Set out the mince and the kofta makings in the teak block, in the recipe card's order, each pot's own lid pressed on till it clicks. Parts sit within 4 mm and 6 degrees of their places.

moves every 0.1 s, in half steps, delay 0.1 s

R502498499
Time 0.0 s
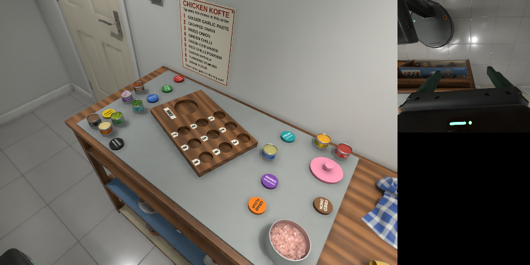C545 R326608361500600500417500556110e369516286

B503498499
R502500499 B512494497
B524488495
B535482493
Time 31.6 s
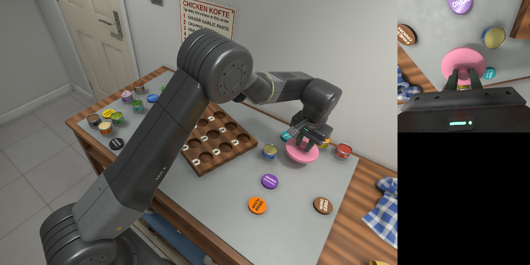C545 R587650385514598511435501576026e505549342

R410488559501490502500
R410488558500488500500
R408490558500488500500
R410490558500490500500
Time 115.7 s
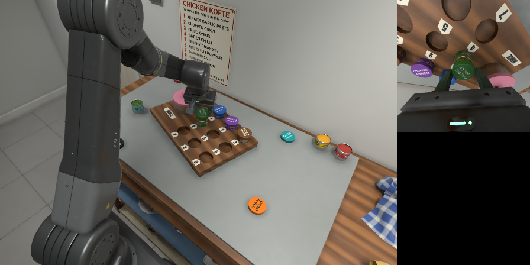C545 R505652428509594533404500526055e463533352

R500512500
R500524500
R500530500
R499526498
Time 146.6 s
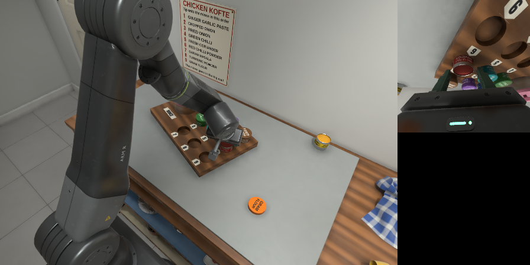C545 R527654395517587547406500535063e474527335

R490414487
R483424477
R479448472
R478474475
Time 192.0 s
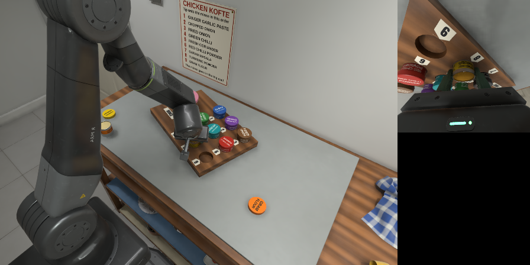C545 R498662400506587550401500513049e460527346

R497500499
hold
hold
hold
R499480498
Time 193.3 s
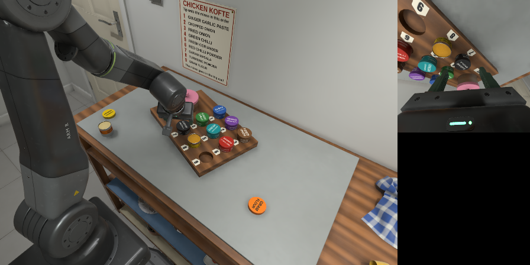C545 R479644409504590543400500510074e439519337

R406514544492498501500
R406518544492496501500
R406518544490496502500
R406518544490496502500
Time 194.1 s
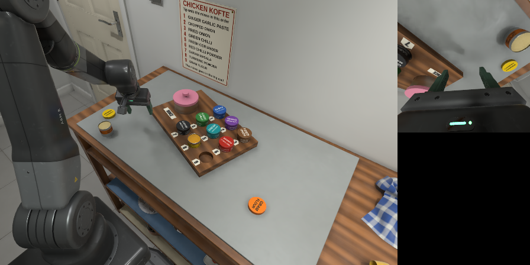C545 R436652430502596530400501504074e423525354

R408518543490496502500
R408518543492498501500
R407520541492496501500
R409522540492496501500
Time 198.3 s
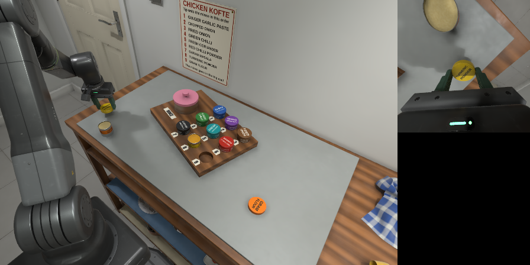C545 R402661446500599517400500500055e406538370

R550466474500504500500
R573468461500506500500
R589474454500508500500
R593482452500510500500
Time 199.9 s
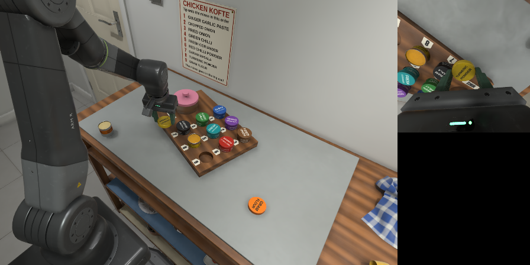C545 R475650410503599517403499523055e441523348

R593498452499508498500
R587500455499508498500
R568506466499506498500
R545510478500504500500
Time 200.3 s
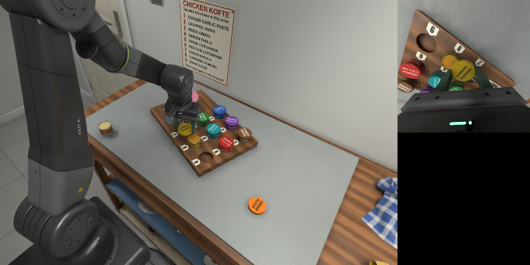C545 R495650400505599516404500528055e449524346

R522508490
hold
hold
hold
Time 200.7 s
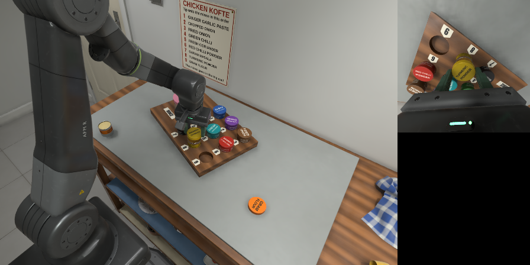C545 R498652399505599516404500529055e451525346

hold
hold
R496498500
hold
R497500497
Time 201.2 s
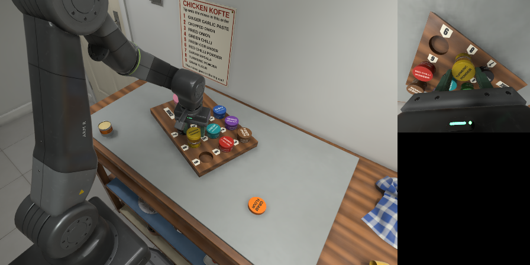C545 R498652399505599516404500529055e451524346

hold
hold
R500510500
R502524499
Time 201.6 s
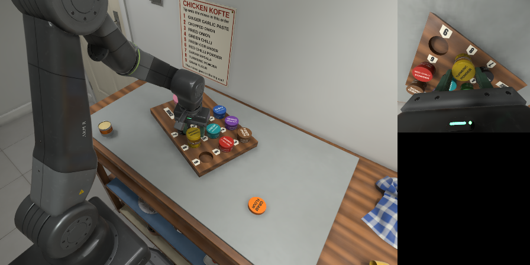C545 R498653399505599516404500529055e451525347

R502530499
R500526500
R499522498
R499520498
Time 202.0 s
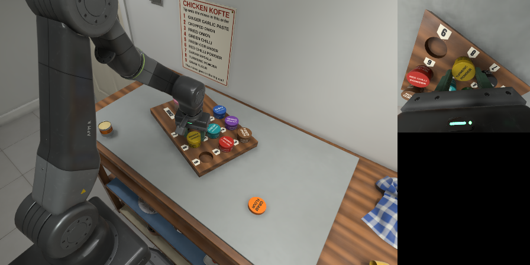C545 R498658399505599516404500529055e454527351

R499514498
R499512498
R499500498
R499490498
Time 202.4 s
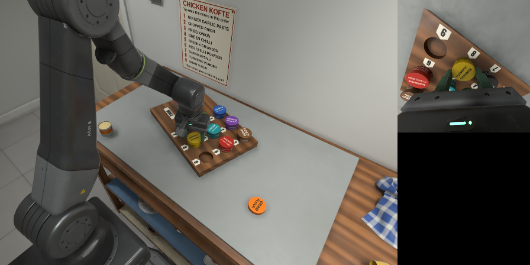C545 R498658399505599517404500529055e454527351

R499488498
hold
hold
hold
R499504498
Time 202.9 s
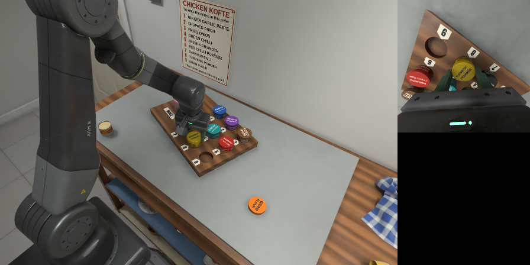C545 R498657399505599516404500529055e453527350

R499510498502500499515
R497508499
hold
hold
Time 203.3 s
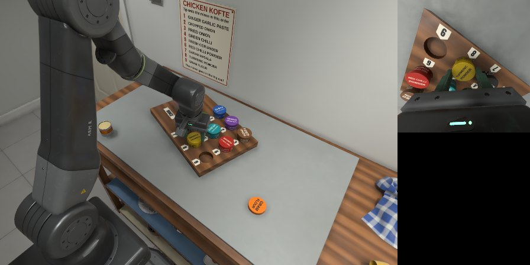C545 R498659399505598517404500529068e453527351

hold
hold
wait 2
R499480498
R493458499500500500503
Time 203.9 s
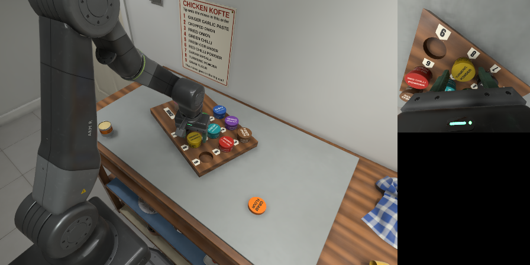C545 R498658399505598517404500529070e453527350

R467442504500498500500
R439442511500494500500
R413456517500492500500
R401476518500490500495
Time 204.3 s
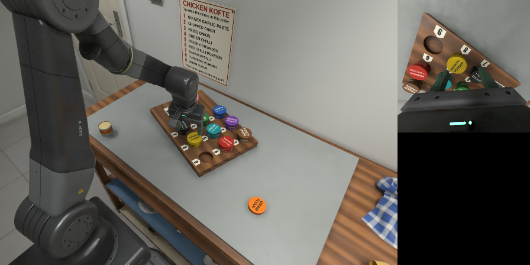C545 R489647401505598517404500527073e444521342

R395492520500490500500
R393502521500490500500
R393504521500490500500
R395506520501490502500
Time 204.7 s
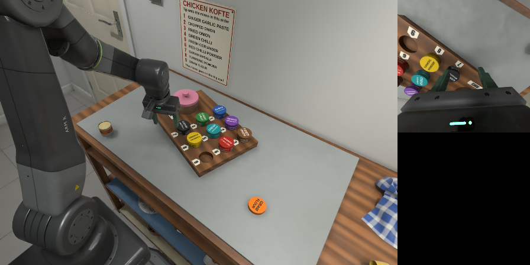C545 R464646407504598517402501519068e434520341

R395508520501490502500
R393508521499490503500
R393508521499490503500
R395508520501490502500
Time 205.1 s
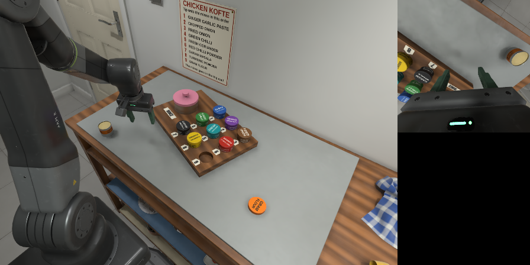C545 R444647411503599517401500513068e426520342

R395508520501490502500
R395510520501490502500
R398514521501490502500
R403516519501490502500
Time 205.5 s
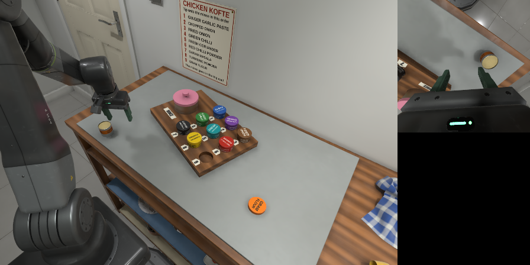C545 R422650415501599517400500505068e417522346

R426516515
R451516508501496502500
R477512503
hold
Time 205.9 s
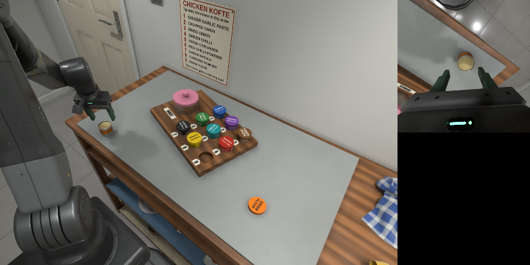C545 R408653418500599517400500501068e411524349

hold
R502498499500500500500
hold
R502500499
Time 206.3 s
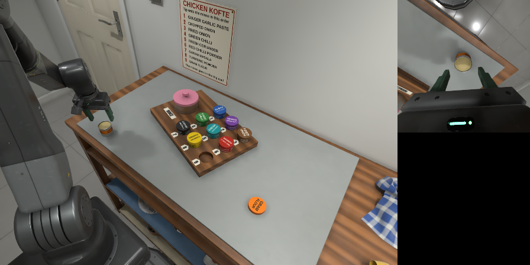C545 R407653419500598517400500501068e411524350

R501512497
R503524497
R503538497
R502544499
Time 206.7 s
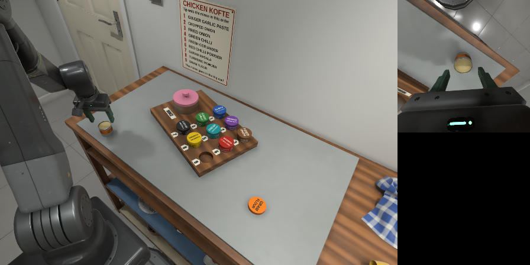C545 R407657419500599517400500501068e410526353

R501540497
R501528497500500500469
R501516497
R502508499
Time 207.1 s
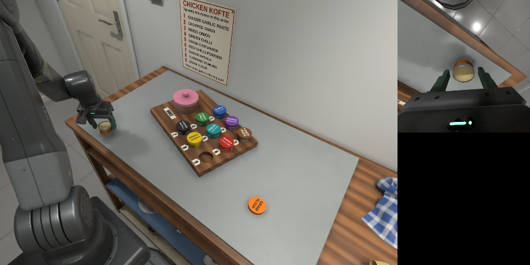C545 R407665418500599517400500501068e408529358

hold
hold
hold
hold
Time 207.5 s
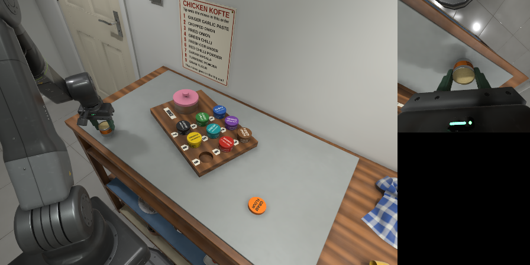C545 R408666418500599517400500501048e408530359

R499494498
R499486498
R502470499
R502456499
R501448497
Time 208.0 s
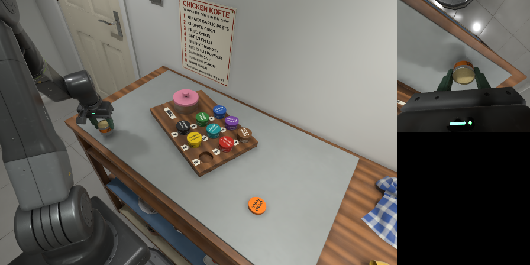C545 R408661419500599517400500501048e409527355

R501450497
R501468497
hold
hold
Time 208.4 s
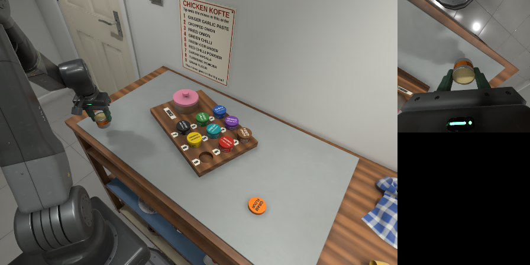C545 R407653418500599517400500501048e411524350

hold
hold
hold
R504498498
hold
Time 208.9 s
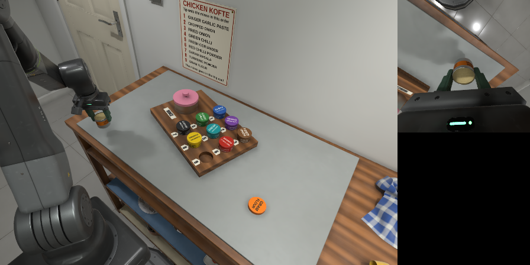C545 R408654418500599517400500501048e411524350

hold
hold
R515488494
R532476488500504500500
R562474477500508500500
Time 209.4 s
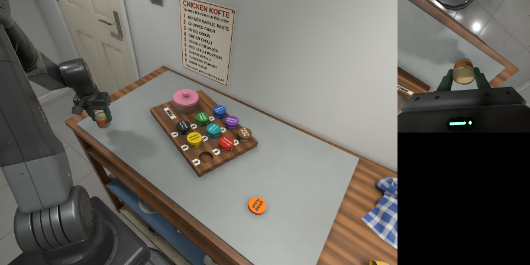C545 R410652418500599517400500501048e413523347

R587482468500512500500
R600488464500514500500
R604492463500514500500
R604492463500512500500
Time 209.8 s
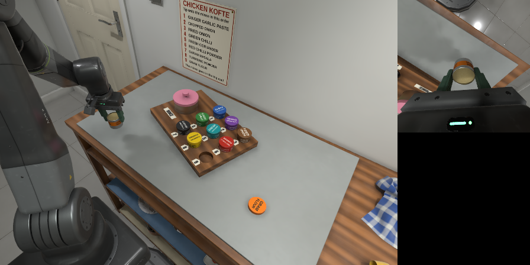C545 R430648410501599517401499511048e422520341

R604492463501514497500
R604492463499514498500
R603492461499514498500
R604492463499514498500
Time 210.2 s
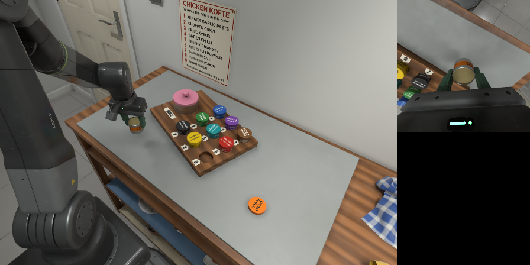C545 R452647402503599517402499521048e430518337

R604494463499514498500
R604494463499514498500
R604492463499514498500
R604492463499514498500
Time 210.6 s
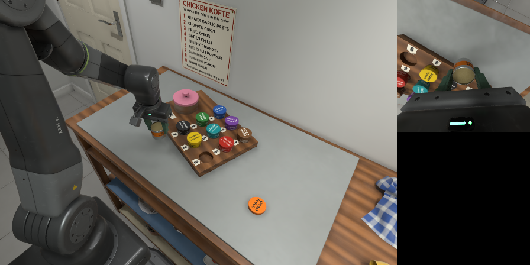C545 R474646394505599516405499531048e437518335

R606492462499512498500
R605494465499514498500
R602498464500514500500
R597514466501512497500
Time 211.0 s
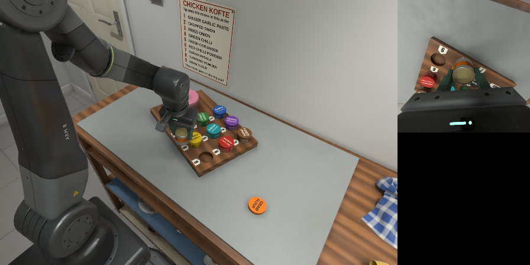C545 R496645387506599516408499540048e446519334

R587530468499512498500
R556540479
R526540490
R505526498
